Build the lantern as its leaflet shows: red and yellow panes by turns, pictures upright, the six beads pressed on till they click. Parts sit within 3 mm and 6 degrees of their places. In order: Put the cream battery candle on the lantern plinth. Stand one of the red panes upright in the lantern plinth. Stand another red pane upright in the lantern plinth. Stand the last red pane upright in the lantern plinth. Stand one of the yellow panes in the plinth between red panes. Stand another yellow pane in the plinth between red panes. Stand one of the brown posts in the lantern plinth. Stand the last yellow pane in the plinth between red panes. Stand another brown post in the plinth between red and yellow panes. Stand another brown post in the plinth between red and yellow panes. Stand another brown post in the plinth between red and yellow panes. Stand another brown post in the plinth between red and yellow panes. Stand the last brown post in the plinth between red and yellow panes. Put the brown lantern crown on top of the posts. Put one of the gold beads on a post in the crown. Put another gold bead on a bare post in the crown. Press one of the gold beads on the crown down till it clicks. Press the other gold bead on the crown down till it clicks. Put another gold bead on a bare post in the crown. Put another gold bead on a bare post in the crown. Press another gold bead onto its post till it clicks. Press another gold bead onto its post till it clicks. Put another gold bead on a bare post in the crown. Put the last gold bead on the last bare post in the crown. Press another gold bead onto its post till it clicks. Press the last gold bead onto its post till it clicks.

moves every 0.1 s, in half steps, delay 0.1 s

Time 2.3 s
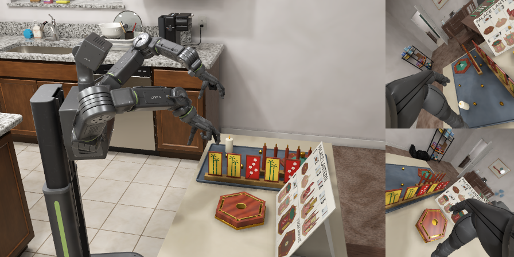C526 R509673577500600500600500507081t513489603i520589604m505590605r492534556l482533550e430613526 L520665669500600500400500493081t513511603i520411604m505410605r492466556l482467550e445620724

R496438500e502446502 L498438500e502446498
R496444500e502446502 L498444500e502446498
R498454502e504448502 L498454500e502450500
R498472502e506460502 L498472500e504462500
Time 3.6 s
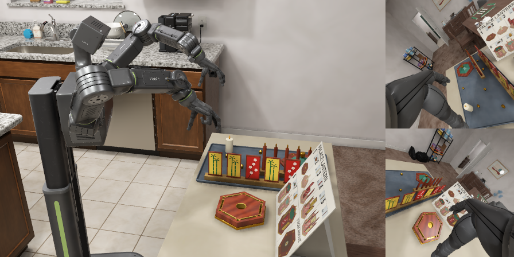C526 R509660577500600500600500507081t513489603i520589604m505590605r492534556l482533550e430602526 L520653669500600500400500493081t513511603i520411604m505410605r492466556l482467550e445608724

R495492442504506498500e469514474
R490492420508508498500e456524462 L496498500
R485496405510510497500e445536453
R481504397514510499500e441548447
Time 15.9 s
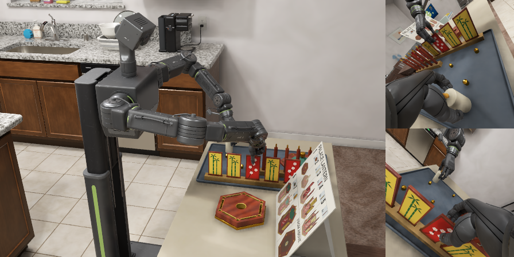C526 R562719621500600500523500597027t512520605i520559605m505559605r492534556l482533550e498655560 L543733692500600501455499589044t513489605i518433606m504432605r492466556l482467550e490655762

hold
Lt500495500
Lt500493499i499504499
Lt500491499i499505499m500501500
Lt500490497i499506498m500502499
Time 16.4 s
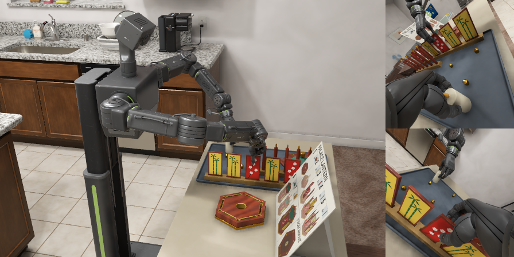C526 R562719621500600500523500597027t512520605i520559605m505559605r492534556l482533550e498655560 L543733692500600501455499589031t514483605i517439606m503439605r492466556l482467550e490655762

Lt500489497i500507498
Li501508498m501503499
hold
hold
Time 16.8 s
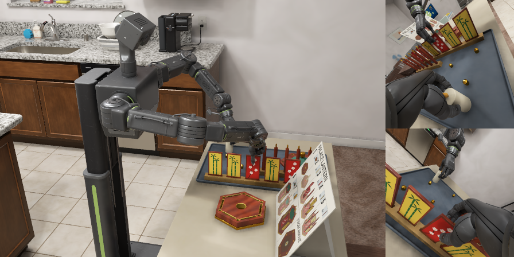C526 R562719621500600500523500597027t512520605i520559605m505559605r492534556l482533550e498655560 L543733692500600501455499589030t514482604i518439605m503439605r492466556l482467550e490655762

Rt501513500i498492501m498491502
hold
Ri499492500m499490500
Ri499492499m500493498
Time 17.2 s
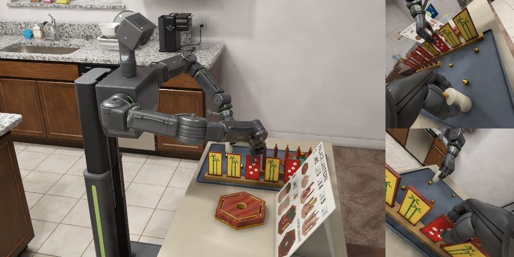C526 R562719621500600500523500597013t513528605i518554606m504553607r492534556l482533550e498655560 L543733692500600501455499589030t514482604i519439605m504439605r492466556l482467550e490655762

hold
Rt500502500m500496499
Rt500504498i500496499m500495498
Rt500506498i500495499m500494498
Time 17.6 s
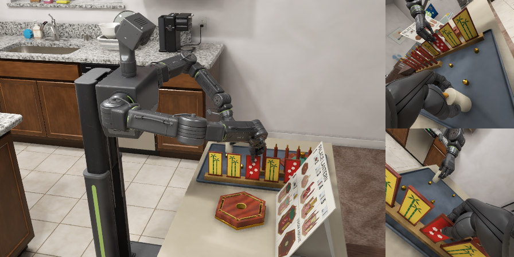C526 R562719621500600500523500597004t513531605i517547606m503547606r492534556l482533550e498655560 L543733692500600501455499589030t514482604i519439605m504439605r492466556l482467550e490655762

Rt500507497i500494499m500493498
Rt500509496i500494498
Rt500511496m500494497
hold
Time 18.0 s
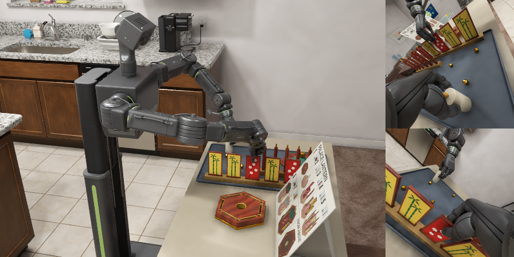C526 R562719621500600500523500597002t513530605i518545605m503544605r492534556l482533550e498655560 L543733692500600501455499589030t514482604i519439605m504439605r492466556l482467550e490655762

hold
R497482497 L497478499
R496464495 L497454497
R491438488500504500500 L497418492
R482422475500508500500 L498394482
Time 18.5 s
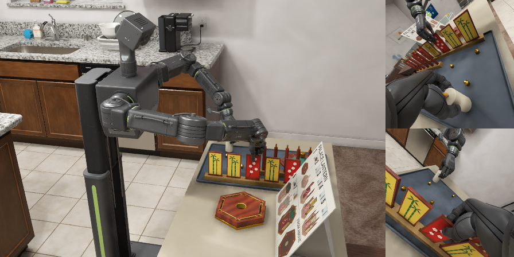C526 R562716621500600500523500597002t513530605i518545605m502544605r492534556l482533550e498652559 L543729692499600501454499589030t514482604i519439605m504439605r492466556l482467550e488654763

R466418449500516500500e464436443 L498394449500498500500
R451422424500524500500 L499410415500494500500
R441426409500530500500 L502432384500494500500
R438428401500530500500 L503446369500492500500e594464436
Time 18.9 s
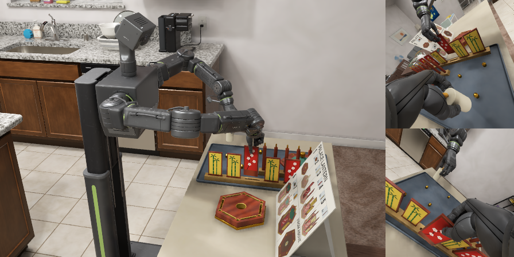C526 R557704614500600500531500595002t513530605i518545605m502544605r492534556l482533550e492643550 L543714685500600501453499588030t514482604i519439605m504439605r492466556l482467550e489651763

R436428402501530502500 L503454364500492500500e598462424
R436428402501530502500e405452426 L503456364499492498500e595462412
R434428403501532502500e401458434 L501456365499492498500e591466400
R434426403501532502500e399466439 L501456365499492498500e582466393
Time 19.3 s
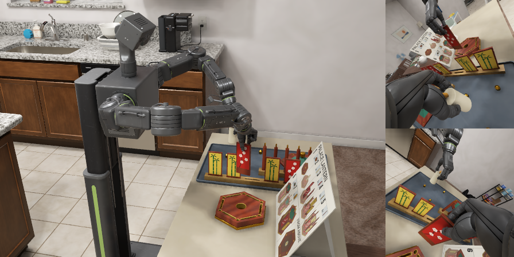C526 R546690595501600500550500587002t513531605i518545605m502544605r492534556l482533550e472632533 L545704660500600501449499586030t514482604i519439605m504439605r492466556l482467550e509644746

R436428406501530502500e400478447 L501458365497492499500e576468387
R441432409501528502500e405488456 L503458364497492499500e566470380
R452446426499524503500 L504458366498492501500e556472379
R463460445499518503500 L504458366497492499500e547474372
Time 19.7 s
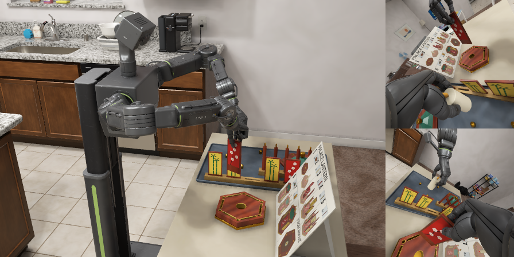C526 R537679581501600501563499578002t513531605i518545605m502544605r492534556l482533550e459629526 L545698640500600501445499584030t514482604i519439605m504439605r492466556l482467550e519639731

R478476470 L505458368499492498500e536476372
L505460375499494498500e525478378
L502466397499494498500e515484396
L502474425e508490423
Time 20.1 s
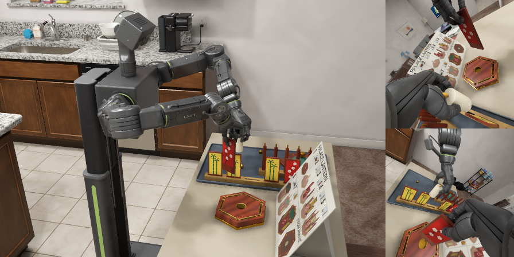C526 R532674574500600500569500573002t513531604i518545605m502544605r492534556l482533550e451629523 L546691614500600501441499581030t514482604i519439605m504439605r492466556l482467550e526634705

L500484460e504498458
Le502502482
hold
L499498503498500501500
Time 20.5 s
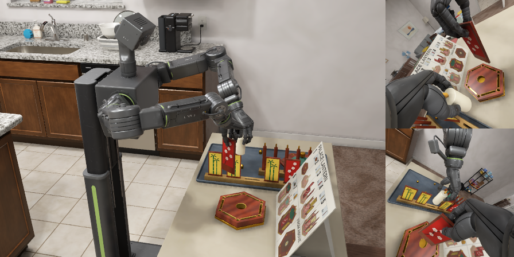C526 R532674574500600500569500573002t513531605i518545605m502544605r492534556l482533550e451629523 L547688606500600501440499580030t514482604i519439605m504439605r492466556l482467550e527633700

hold
hold
hold
hold
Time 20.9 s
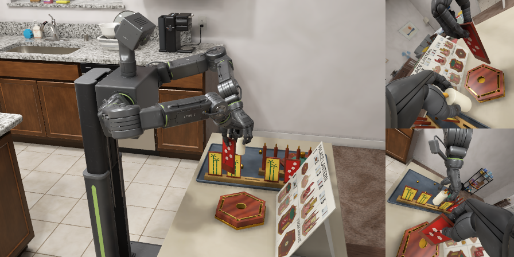C526 R532674574500600500569500573002t513531605i518545605m502544605r492534556l482533550e451629523 L547688606499600501440499580030t514482604i519439605m504439605r492466556l482467550e527634700

hold
R498498507 L498500507
L499500509
hold
L500498504
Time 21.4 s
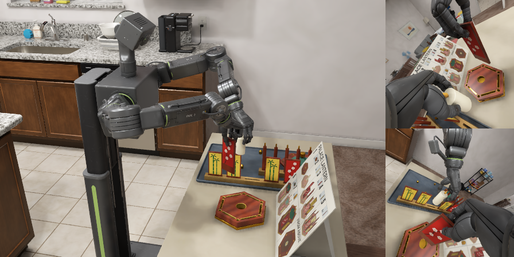C526 R532674574500600500569500573002t513531605i518545605m502544605r492534556l482533550e451629523 L547688607500600501440499580030t514482604i519439605m504439605r492466556l482467550e527634700

hold
hold
hold
B500497500
B501488500
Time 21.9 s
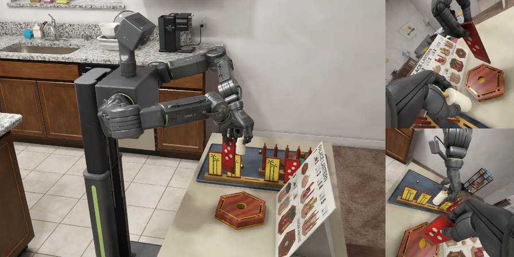C526 R532674574500600500569500573002t513531605i518545605m502544605r492534556l482533550e451629523 L547688607500600501440499580030t514482604i519439605m504439605r492466556l482467550e527634700

B502474500
B503462500
B504456500
B504460499
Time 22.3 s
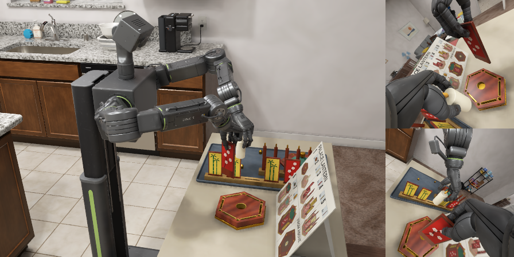C526 R531674563500600500569500573002t513531605i518545605m502544605r492534556l482533550e450629513 L545688596499600500440500580030t514482604i519439605m504439605r492466556l482467550e525634691

B502472500
B501487500
hold
hold
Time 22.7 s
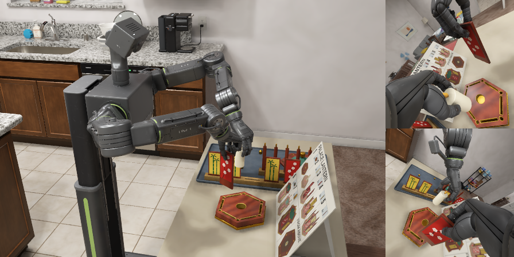C526 R529674552500600500569500573002t513531605i518545605m502544605r492534556l482533550e448628501 L543688585500600501440499580030t514482604i519439605m504439605r492466556l482467550e524634679

hold
hold
hold
hold
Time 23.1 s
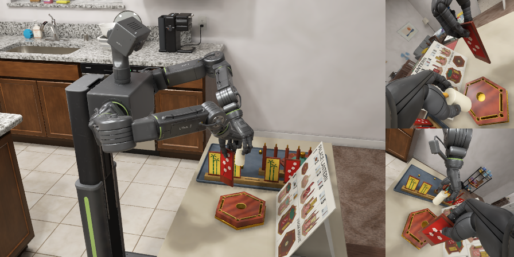C526 R529674553500600500569500573002t513531604i518545605m502544605r492534556l482533550e448629501 L544688585499600500440499580030t514482604i519439605m504439605r492466556l482467550e524634679

hold
hold
hold
hold
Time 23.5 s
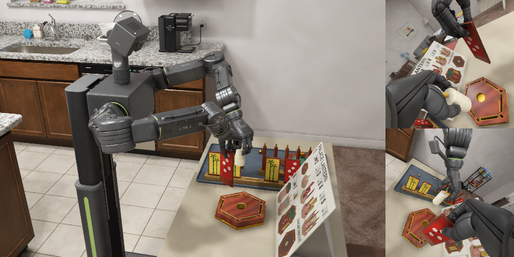C526 R529674553500600500569500573002t513531605i518545605m502544605r492534556l482533550e448629501 L544688585500600500440499580030t514482604i519439605m504439605r492466556l482467550e524634679

hold
L498514494
L498532490
L499562479
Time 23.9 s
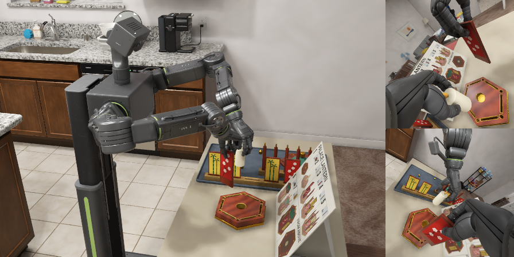C526 R529674552500600500569500573002t513531604i518545605m502544605r492534556l482533550e448629501 L544689584500600501440499580030t514482604i519439605m504439605r492466556l482467550e524634678

L499586468499500498500
L500602460501500497500e508556448
L499608458e506560440
L499608458e502564442
